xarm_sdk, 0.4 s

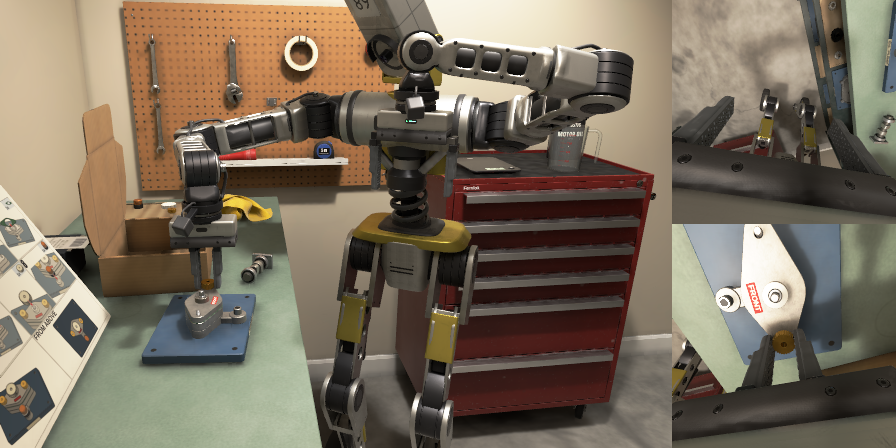R 499 -241 74, 0 0 -100, 45 -89 0, 23. L 402 103 267, 0 0 -100, 0 -100 0, 110. Base. Camera 1230 305 472, -88 -36 -31, -38 93 1
right.set_servo_cartesian([498.9, -240.9, 73.5, -179.8, -0.1, 26.7])
right.set_gripper_position(181)
left.set_servo_cartesian([401.6, 102.8, 266.9, -180.0, 0.0, 0.1])
left.set_gripper_position(850)
base.move(0.0, 0.0, 0.0)

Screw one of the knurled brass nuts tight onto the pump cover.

right.set_servo_cartesian([499.0, -240.8, 73.5, -179.9, 0.1, -8.5])
right.set_gripper_position(135)
